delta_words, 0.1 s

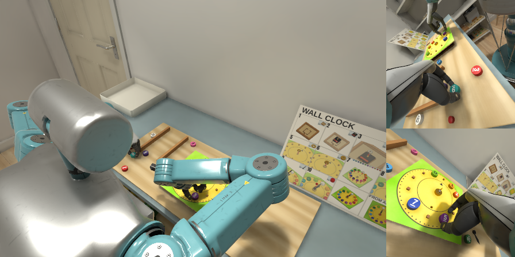R -23 737 552, 0 100 -1, 81 0 58, 17, tips 15 24 124, 16 69 125, 6 43 68. L -295 765 792, 0 100 0, -91 0 42, 11, tips 15 -28 124, 15 -63 125, 7 -44 65. Base. Camera 801, -3 62 78, 100 4 0

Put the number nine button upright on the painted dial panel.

R right 10 up 8 away 2 ccw 8 open 1t500500500i499501501m500500504 L right 16 up 17 near 7 cw 6 close 11t501486496i502512496m500500499
